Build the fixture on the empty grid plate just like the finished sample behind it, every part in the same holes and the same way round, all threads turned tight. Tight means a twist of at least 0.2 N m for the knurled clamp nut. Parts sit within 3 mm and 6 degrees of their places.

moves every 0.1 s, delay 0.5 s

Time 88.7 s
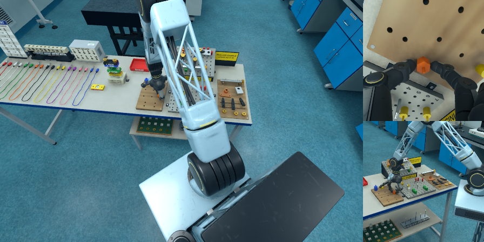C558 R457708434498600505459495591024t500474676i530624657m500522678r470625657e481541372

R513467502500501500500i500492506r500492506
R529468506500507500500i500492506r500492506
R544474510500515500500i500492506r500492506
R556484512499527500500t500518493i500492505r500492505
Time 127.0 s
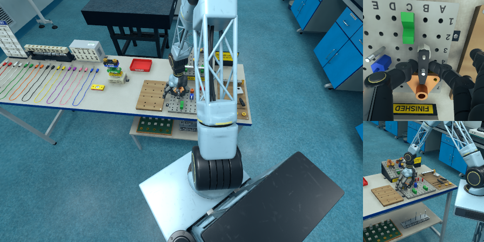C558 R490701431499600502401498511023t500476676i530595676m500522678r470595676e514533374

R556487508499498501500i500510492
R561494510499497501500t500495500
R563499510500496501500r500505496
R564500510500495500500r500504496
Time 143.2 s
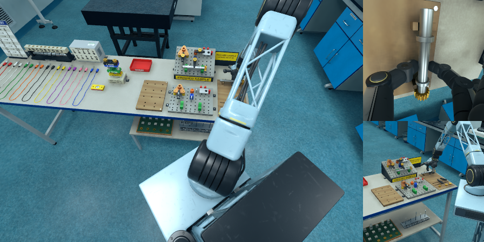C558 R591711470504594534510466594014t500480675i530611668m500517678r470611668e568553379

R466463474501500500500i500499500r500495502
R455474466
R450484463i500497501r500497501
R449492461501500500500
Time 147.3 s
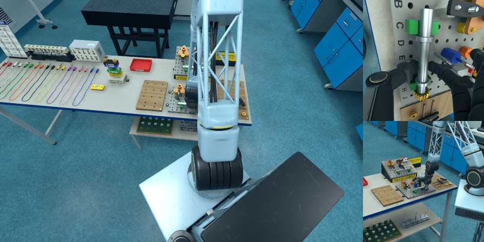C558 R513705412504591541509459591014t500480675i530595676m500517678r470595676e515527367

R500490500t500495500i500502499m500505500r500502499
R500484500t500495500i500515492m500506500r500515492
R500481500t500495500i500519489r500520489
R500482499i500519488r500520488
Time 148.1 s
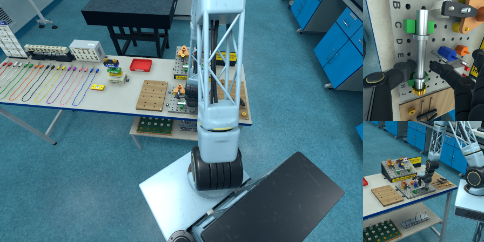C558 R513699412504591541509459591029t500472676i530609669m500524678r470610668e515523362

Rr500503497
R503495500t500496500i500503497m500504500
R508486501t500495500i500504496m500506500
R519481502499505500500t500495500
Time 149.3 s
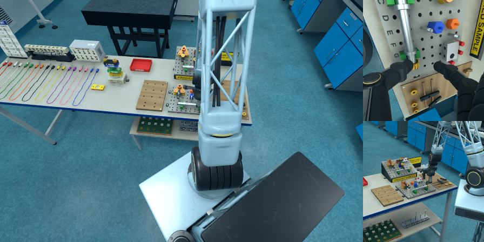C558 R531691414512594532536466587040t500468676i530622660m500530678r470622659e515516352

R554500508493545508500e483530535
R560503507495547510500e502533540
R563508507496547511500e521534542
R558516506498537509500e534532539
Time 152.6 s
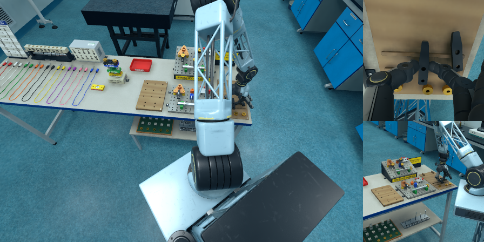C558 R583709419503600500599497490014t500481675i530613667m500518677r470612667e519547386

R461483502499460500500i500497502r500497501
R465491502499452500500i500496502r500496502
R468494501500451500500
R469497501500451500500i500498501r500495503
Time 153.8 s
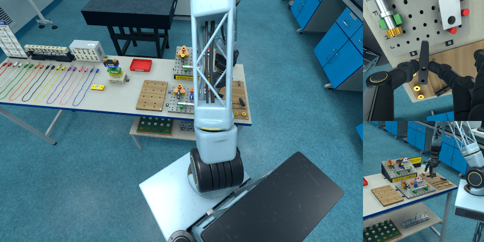C558 R546689421500600502519498598014t500481675i530600674m500518677r470598675e514524363

R471500501500451500500e509498498
R468500502500451501500e507499498
R466500502500452501500e506500500
R463503502500456500500e502502503
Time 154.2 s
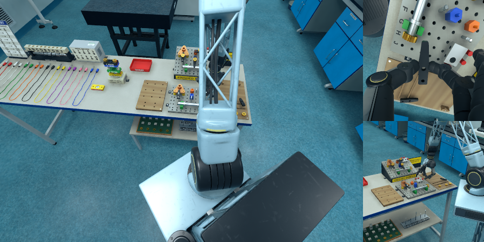C558 R535689422499600502452497588014t500481675i530599675m500518677r470598675e517522360

R464507502500462500500e499505507
R472513502500477500500
R484515501
R494510500
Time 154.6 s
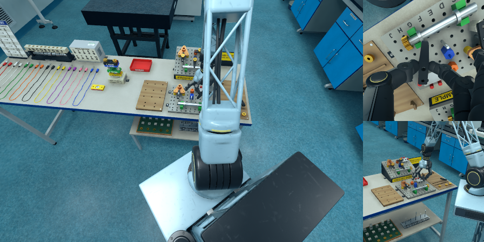C558 R522689422497600501407497537014t500481675i530599675m500518677r470598675e519522360

R498504500
hold
hold
hold
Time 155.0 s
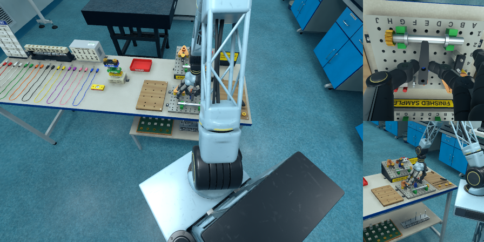C558 R512693423498600500400498510014t500481675i530599675m500518677r470598675e518524363

Ri500510494r500509495
Ri500511493r500511493
Ri500511493r500511493
Ri500511493r500511493
Ri500511492r500511492
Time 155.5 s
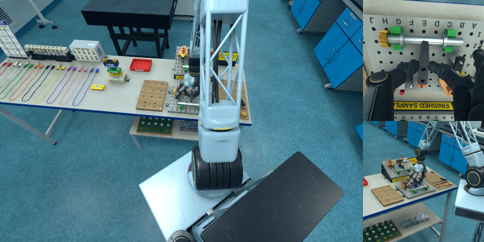C558 R512695423497600501401497511014t500481675i530599675m500518677r470598675e518525364

Ri500510492r500510492
Ri500508493r500504497
Ri500508493
hold
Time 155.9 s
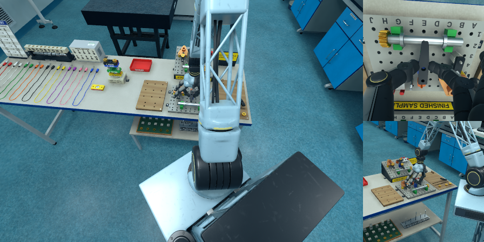C558 R512695423497600501401497511014t500481675i530614666m500518677r470614666e518525364

hold
R501500499500499501500
R501500499500499503500
R502501499500499503500
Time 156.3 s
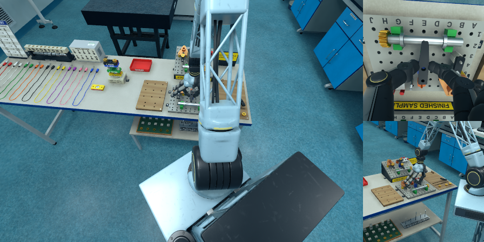C558 R512695423497600501401497511014t500481675i530623658m500518677r470617664e518525364

R502503500
R500505500
R499506500
R500506500
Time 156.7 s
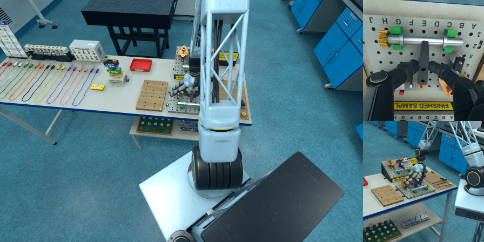C558 R512695423495600501401495510014t500481675i530626656m500518677r470618663e520525364

R500506499
R500505500
R500505500
R500506500
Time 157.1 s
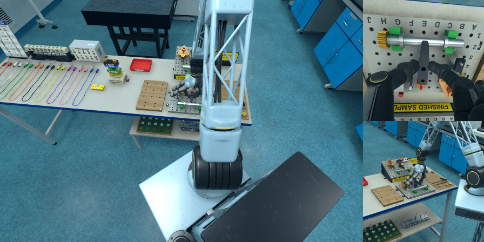C558 R512697422494600500401494509014t500481675i530626656m500518677r470618663e521526366

R500506499
R500504500
hold
hold
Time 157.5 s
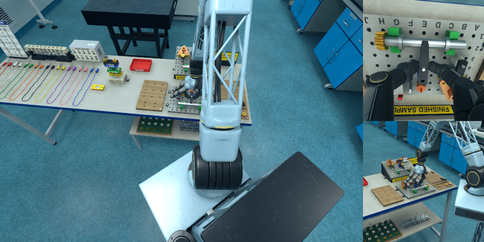C558 R512699423494600500401494509014t500481675i530626656m500518677r470618663e521528368

hold
R500501500t500509497m500485495r500502498
Rt500501500m500499500r500501500
Rt500499500m500501500
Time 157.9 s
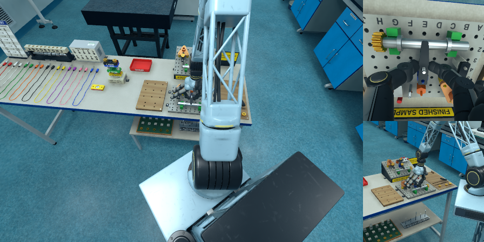C558 R512701422494600500401494509014t500481675i530626656m500518677r470618663e521529369

Rt500499500
R500500499m500500499
R500498499t500499500
R500496500t500495500m500504500r500500501
R500495500m500504500
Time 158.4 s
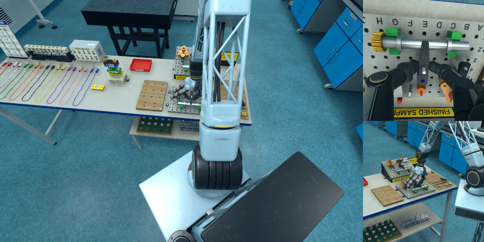C558 R512701423494600501401494509017t500480675i530626656m500520678r470618663e521529369

R500493500
R500490500i500500501r500503497
R500488500t500498500
R500489500r500505496
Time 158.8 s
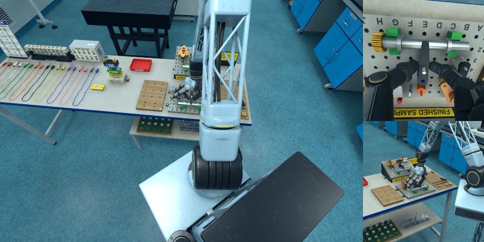C558 R512701422494600500401494509019t500479675i530626656m500521677r470619662e521528368

R500493500i500498501r500505496
Rr500505496
Ri500502498r500505495
Rr500504496
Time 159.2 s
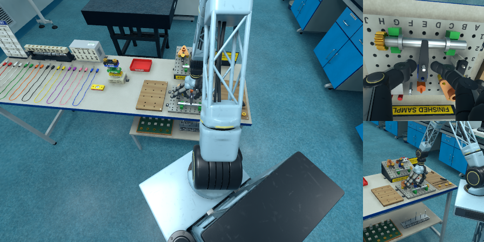C558 R512697422494600501401494509027t500474675i530627655m500524678r470616664e521526366

hold
Rt500496500m500504500r500505496
Rt500493500m500508500
Rt500490500m500510500
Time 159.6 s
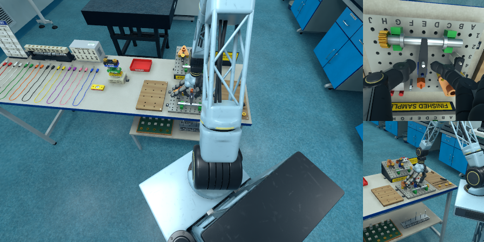C558 R512695422494600501401494509028t500473676i530621661m500524678r470621660e521525364

Rt500488500i500502498m500511500r500501499
Rt500488500m500512500
Rt500488500m500512500
Rt500488500m500512500
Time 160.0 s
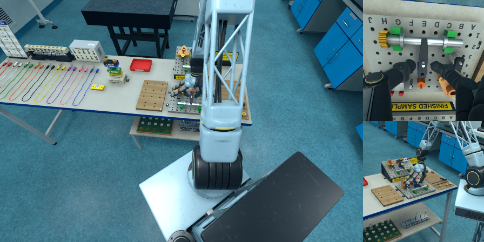C558 R512695422494600500401494509034t500470676i530623658m500528678r470623658e521525365

Rt500487500m500512500
Rt500487500m500512500
R501498500t500504500i500502498m500496500
R505490500t500511500m500489500
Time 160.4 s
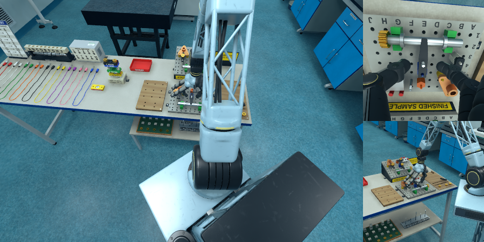C558 R512695422494600500401494509060t500458676i530623659m500541678r470625657e521525365

R512484500
R528486500499499500500t500511500m500490500
R544493502498498500500t500510500m500490500
R558499504497497500500t500510500m500489500
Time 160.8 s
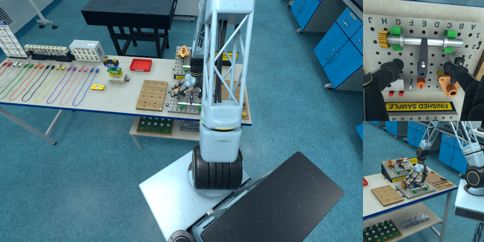C558 R512695422494600500401494509084t500446676i530623659m500553678r470625657e522525364

R564500503496496501500t500505499i500502498m500492499r500498501
R566500502496495501500t500501500i500503497m500499500r500500499
R567500503496494500500t500502500i500503497m500499500r500501499
R567501503495494499500t500504499i500502498m500494499r500501500e529512507
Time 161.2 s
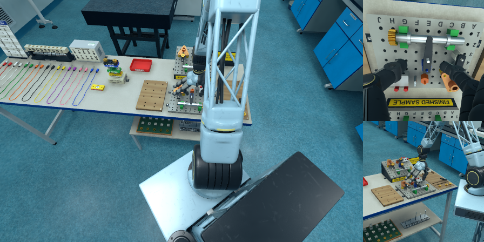C558 R523690423495600499400495508056t500460676i530622659m500538678r470625657e528523361

R566500504495495499500t500511498i500499501m500483496r500497503e527513507
R566500503495495499500t500501500i500504497m500500501r500500501e528514507
R566501503495495499500t500499501e530516507
R566506503496495499500e530520509
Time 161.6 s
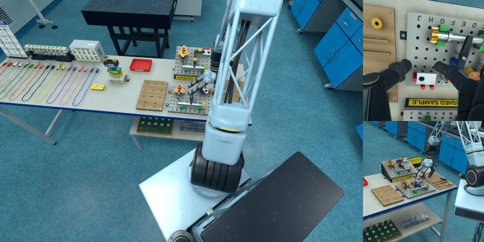C558 R549690424493600494400494501045t500465676i530621660m500532678r470624657e543526362

R562512503497496499500i500503497e530523511
R552522502498497499500m500501500e528526514
R538530502499498499500e523527516
R521532502i500504497
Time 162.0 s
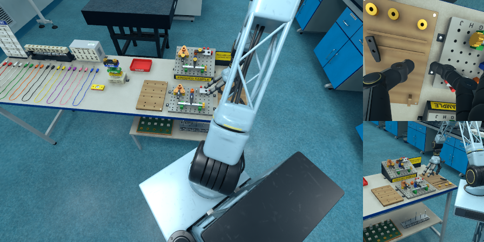C558 R572690425494599487400494495031t500470675i530621660m500525677r470624658e555532365

R509527501
R502515500i500502498
hold
R499500500500500500500
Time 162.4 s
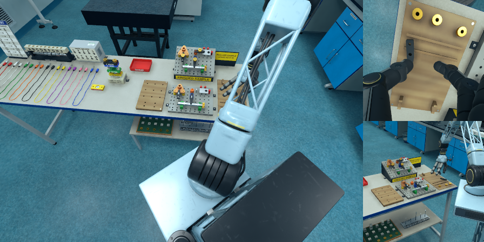C558 R596696426495598483401493490040t500468676i530622659m500530678r470624658e567542370

hold
hold
R500501500t500501500m500499500
R499506500t500504500m500495500
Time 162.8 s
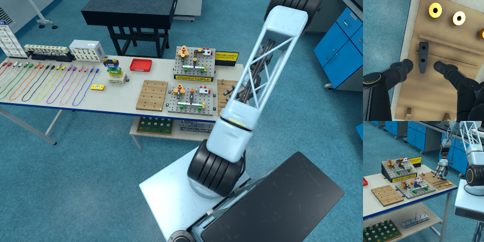C558 R600705426496598483401494489040t500468676i530625657m500530678r470624658e570547373

R499512500t500505500m500494500
R499515501t500505500m500494500
R499513501t500505500m500494500
R499509500t500505500m500494500
R500506499t500505500m500494500
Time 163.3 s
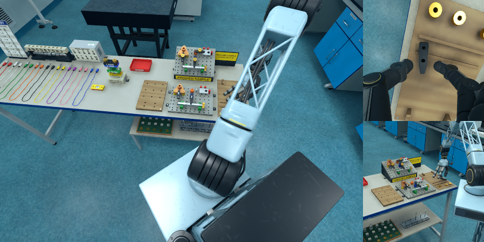C558 R600706426496598482401494489038t500469676i530625657m500529678r470624658e570547374

Rt500505500m500495500
Rt500505500m500495500
Rt500505500m500494500
Rt500501500m500499500
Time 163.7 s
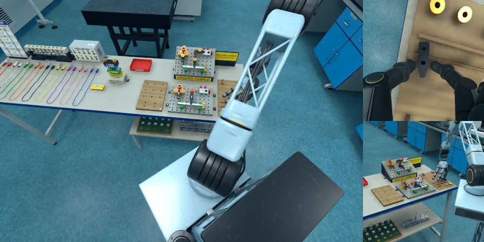C558 R599711426496598482401494489023t500475676i530625657m500522678r470624658e571551376

R499501499t500506497i500497503m500488495r500499501
Rt500513494i500493506m500478490r500496504
R499500499t500519492i500493506m500471486r500492507
R500496500t500518493i500492506r500491507
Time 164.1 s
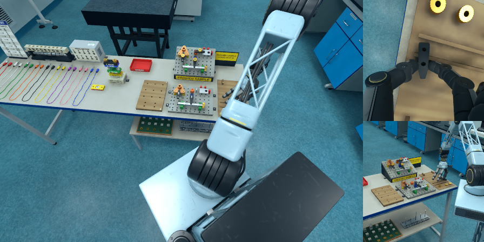C558 R599712426496598482401494489017t500479676i530625657m500519679r470624658e571551376

R500489500i500492506r500492506
R499481500i500492506r500492506
R491472502i500492505r500492505
R481465504501501500500i500492505r500493505
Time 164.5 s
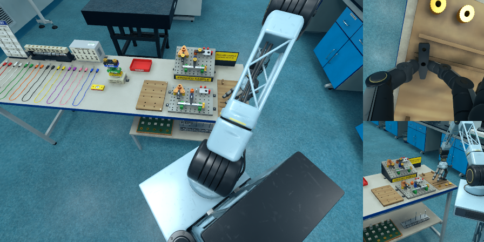C558 R599712426496598482401494489014t500480675i530619662m500517677r470620661e571551376

R464467509501510500500i500493505r500496502
R450474512502522499500i500492504r500496502
R440486515503535499500i500495502r500499501
R438493514504544499500i500500499r500496502
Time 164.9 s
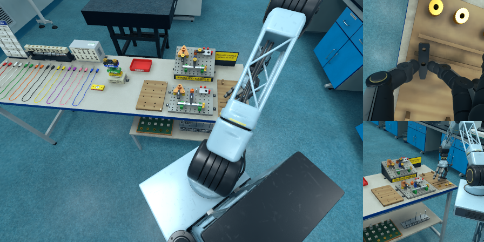C558 R597704427496598483401494489014t500480675i530608669m500517677r470608670e569547373

R441498513504549498500i500497501r500497501e456489504
R445499513503549497500i500494503r500502499e452490504
R449500512503544497500e452493504
R455499510502540497500e454494503
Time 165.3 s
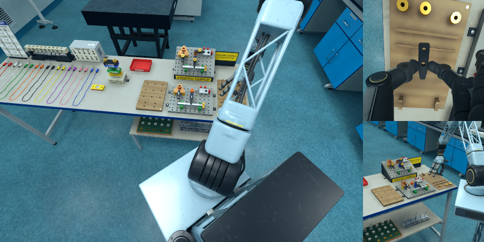C558 R577695432492599489403495524014t500480675i530600674m500517677r470606672e557538370

R458499509502537498500e454496503
R459500510501534498500e453499503
R459500510501532497500e452501502
R459500510500530497500
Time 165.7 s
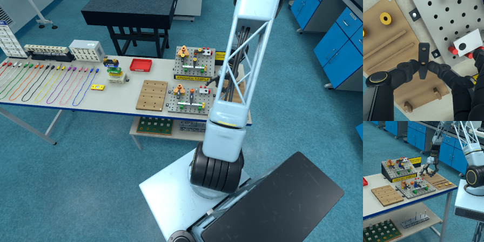C558 R558695437492600497433497574014t500480675i530596676m500517677r470603674e539533372

R457500510500529497500
R457503510500525498500
R467507508500515498500
R480511505
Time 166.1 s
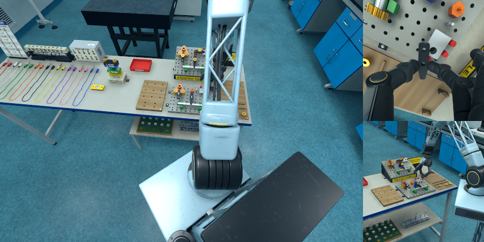C558 R541695441496600502476497597014t500480675i530595676m500517677r470606672e519533373

R492508502500501500500
hold
hold
hold
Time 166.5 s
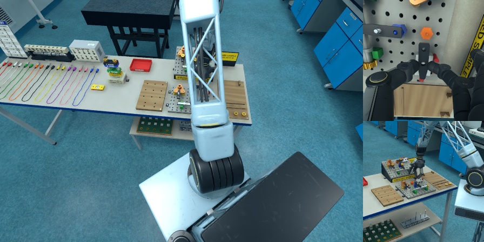C558 R525696445500600503509497600014t500480675i530595676m500517677r470606672e502536374

hold
R500500501500500501500
R500500501499500502500
R501502501499500503500
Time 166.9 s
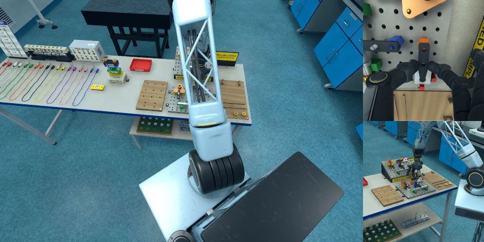C558 R523698445500600503510497599014t500480675i530595676m500517677r470606672e500537375

R501504500499500502500
R501505500
R499505500
R499505500
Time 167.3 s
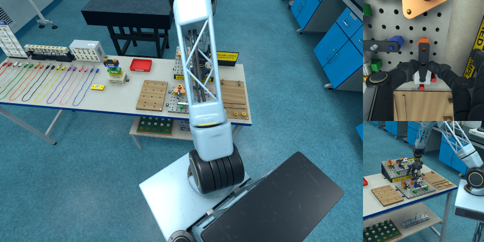C558 R523698445499600502510498599014t500480675i530595676m500517677r470606672e501538376

R500505500
R500505500
R500506500
R500506500
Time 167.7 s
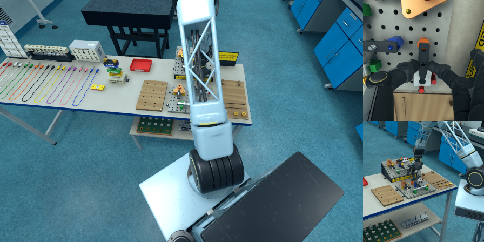C558 R523700446497600501510499599014t500480675i530595676m500517677r470606672e503539377

R500506500
R500504499
hold
R500500500
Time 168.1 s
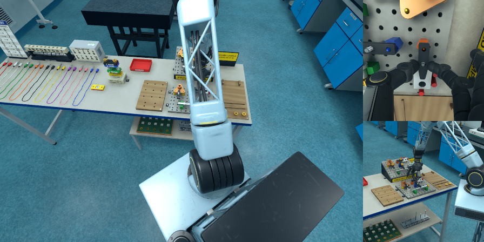C558 R523703446497600501510499599014t500480675i530595676m500517677r470606672e503540379

hold
hold
hold
hold
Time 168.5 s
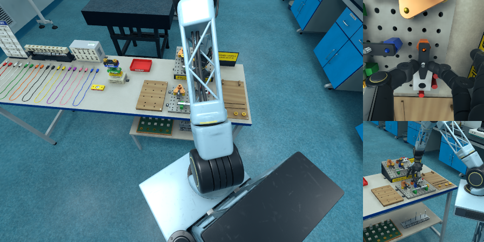C558 R523703446497600501510499599014t500480675i530595676m500517677r470606672e503541379

hold
hold
R501502499499501500500
R502503499
